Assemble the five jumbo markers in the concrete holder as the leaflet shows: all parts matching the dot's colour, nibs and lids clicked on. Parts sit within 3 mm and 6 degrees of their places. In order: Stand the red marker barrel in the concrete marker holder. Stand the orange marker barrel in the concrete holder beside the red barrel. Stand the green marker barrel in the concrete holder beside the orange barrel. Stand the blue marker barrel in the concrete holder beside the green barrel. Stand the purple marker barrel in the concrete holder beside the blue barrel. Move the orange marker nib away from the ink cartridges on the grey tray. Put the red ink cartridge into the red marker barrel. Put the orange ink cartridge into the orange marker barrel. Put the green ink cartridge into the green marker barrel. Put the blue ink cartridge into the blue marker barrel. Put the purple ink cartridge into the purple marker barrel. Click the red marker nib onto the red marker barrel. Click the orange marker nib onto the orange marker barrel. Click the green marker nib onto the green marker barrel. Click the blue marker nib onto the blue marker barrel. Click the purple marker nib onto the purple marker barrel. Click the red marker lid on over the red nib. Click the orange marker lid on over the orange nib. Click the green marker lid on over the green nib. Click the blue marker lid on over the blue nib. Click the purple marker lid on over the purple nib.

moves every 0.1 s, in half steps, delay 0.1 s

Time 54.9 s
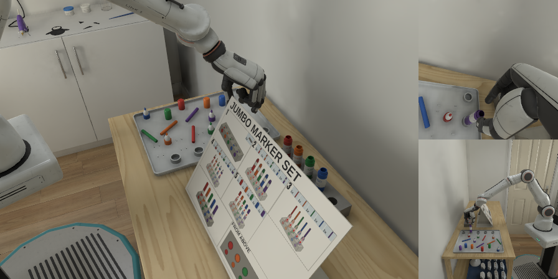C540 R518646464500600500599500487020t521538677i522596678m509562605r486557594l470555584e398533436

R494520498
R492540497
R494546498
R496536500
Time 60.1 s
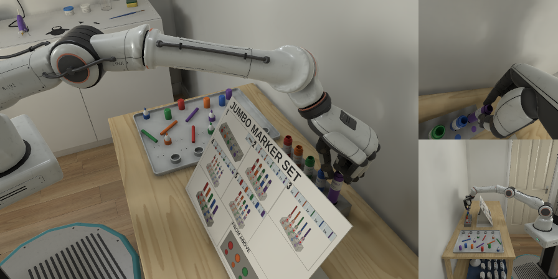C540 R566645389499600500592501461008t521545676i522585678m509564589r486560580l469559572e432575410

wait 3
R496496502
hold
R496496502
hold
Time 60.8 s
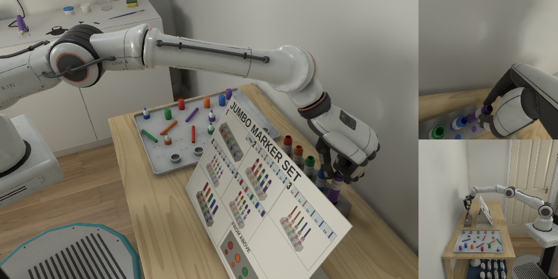C540 R566645389499600500592501461008t521545676i522585678m509564589r486560580l469559572e431574410

hold
R496500502498500498500
R496506504498500496500
R496510504498500496500
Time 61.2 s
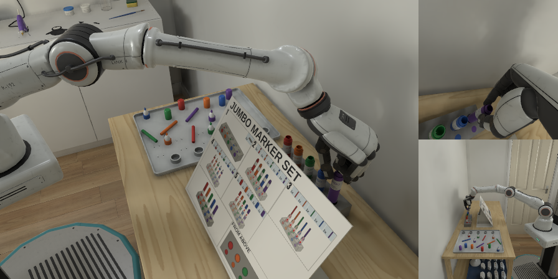C540 R566645389500600499592500461008t521545676i522585678m509564589r486560580l469559572e431573410

R498510500
R498506500
hold
hold
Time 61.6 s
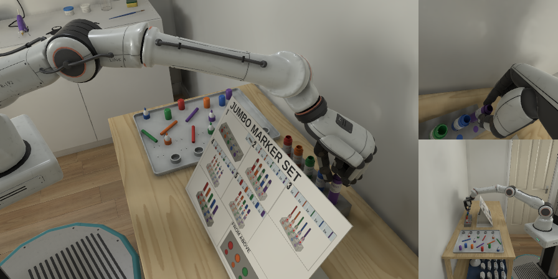C540 R566648390501600499592498461008t521545676i522585678m509564589r486560580l469559572e431572410

R496512502t503519495i503482494m500499501
R496528502t505531489i506470487m500499502r499500500l500500501
R498530502t506538485i507463483m500499501
R498520500t504529490i503472489
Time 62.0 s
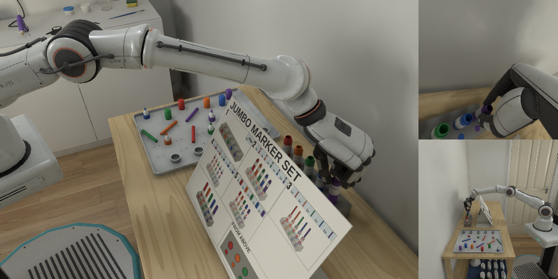C540 R566651390501600499592498461007t521546676i524585678m510564590r486560580l469559572e431573410

R498508500t502510498i499490497m500500499r501500500l501500500
Rt501499500i499501500
Rt501499500i500502500
Rt500498500i499503500
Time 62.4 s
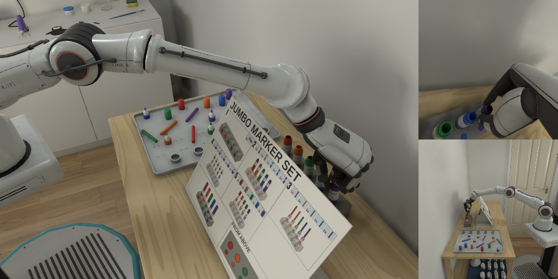C540 R566654390501600499592498461009t521545677i523585678m510563590r486560580l469559573e431574410

Rt500498500
Rt500495500i499507500m500500502r500499502l500499501
Rt500493500i499508500m500497505r499499502l501497504
Rt500496500m499498510r499498509l501496505
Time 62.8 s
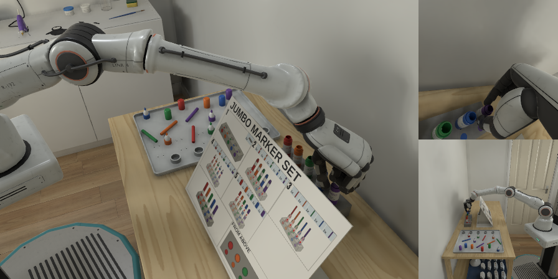C540 R566654390501600499592498461014t521541677i522590678m510563590r487560581l469559573e431574410

Ri500502500m499499506l501498507
Rm500500504r500499504
Rm500500503r500500503l500500503
Rr500500503l500500503
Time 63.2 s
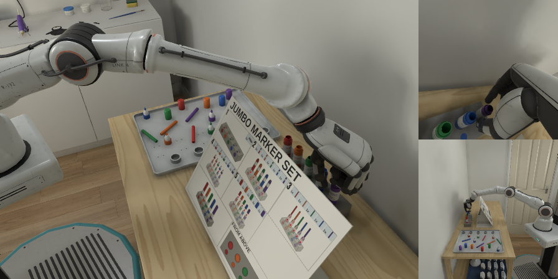C540 R566654390501600499592498461020t521537677i522597679m509561598r486558589l470555580e431574410

Rm500500503r500500503
Rm500500503r500500503l501500502
Rm500500503l501500502
Rm500501503
R496494500
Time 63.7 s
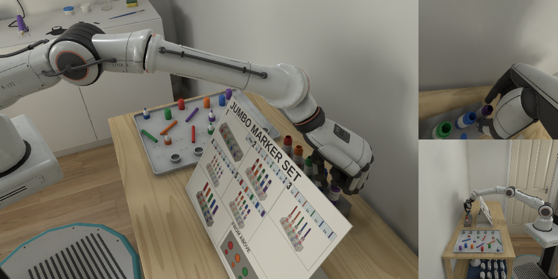C540 R566654390501600499592498461020t521537677i522596679m509560603r486558593l470555584e431574410

R496478500m500501502
R496456502
R496430502500502500500
R492416503500504500500
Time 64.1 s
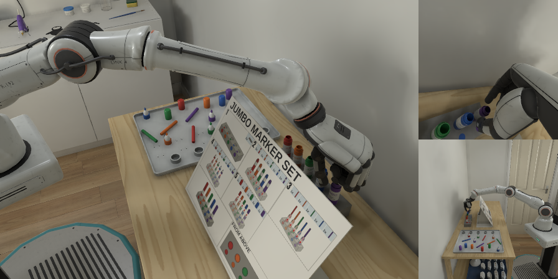C540 R566650390502600499592498461020t521537677i522596679m509561605r486558594l470555585e431572410

R487402509500506500500
R479392515500508500500
R470392520500508502500
R462398523500508502500
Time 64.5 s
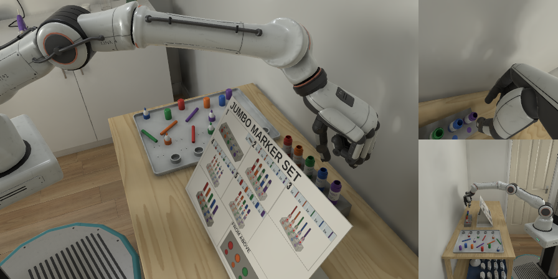C540 R564630391502600499590497457020t521537677i522596679m509561605r486558594l470555585e427564412

R452404531500508502500
R441408538500510502500
R435418543500510502500
R428426549500510504500
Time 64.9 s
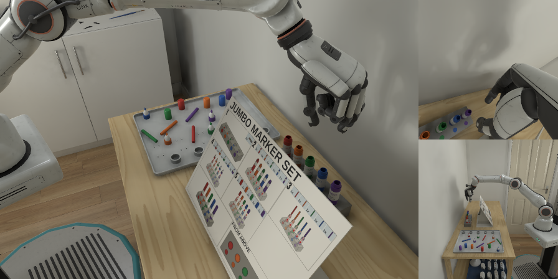C540 R555609398502600499587497451020t521537677i522596679m509561605r486558594l470555585e418550416

R422438553500510504500
R416448556500512504500
R412458558500512502500
R407468559500510504500
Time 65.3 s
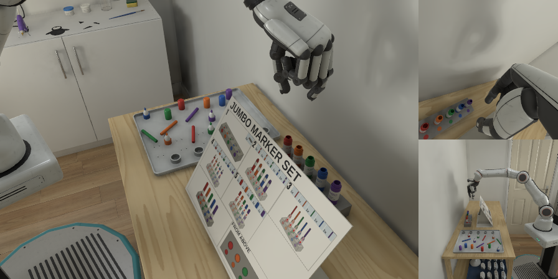C540 R539596409502600499583498444020t521537677i522596679m509561605r486558594l470555585e404535421

R407480561500510504500
R407488561500512504500
R407498561502512504500
R407506561502512504500
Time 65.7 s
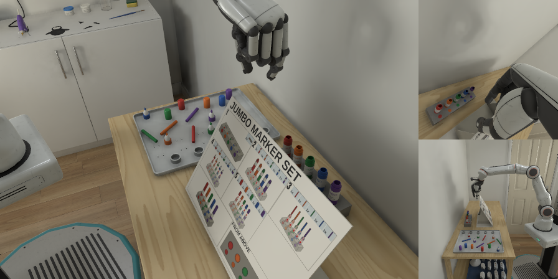C540 R519591422503600499578497437020t521537677i522596679m509561605r486558594l470555585e386524425

R405516563500512504500
R407522561500512504500
R412530558502510504500
R412540558502510504500
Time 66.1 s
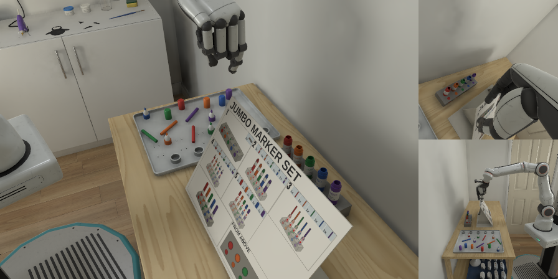C540 R500594435503600499572497430020t521537677i522596679m509561605r486558594l470555585e372519427

R414548556500512504500
R418554554500512504500
R424562551502510504500
R428570549502510504500
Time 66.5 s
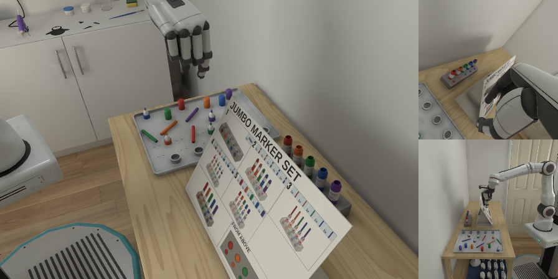C540 R482603447502600499565498424020t521537677i522596679m509561605r486558594l470555585e363517427

R433578545502510504500
R439582540502510504500
R445588534502510504500
R452594531502510502500
